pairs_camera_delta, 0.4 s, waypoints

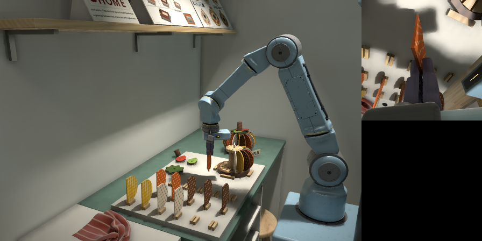R 114 124 1236, 0 96 27, 99 -3 13, 2. Base. Camera 581, 0 -97 -26

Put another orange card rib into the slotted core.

position x=+73 y=+2 z=+18 rotation rx=-0.5 ry=+31.1 rz=+8.5 grip=-2 | base forward=+0 left=+0 turn_left=+0.0
